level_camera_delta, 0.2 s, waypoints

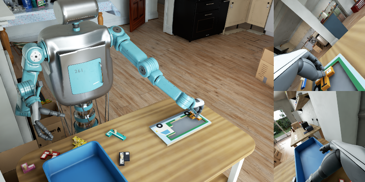R -344 683 786, 85 52 -8, -22 23 -95, 96, tips 15 -12 123, 21 106 124, 4 106 125. L 353 865 1108, 12 96 26, -74 26 -62, 4, tips 16 -37 125, 21 -52 125, 4 -60 125. Base. Camera 1706, 0 54 84, 100 0 0

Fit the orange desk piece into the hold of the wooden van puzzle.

R500500500 L499502500500500500496t498498499i500501500m499504498
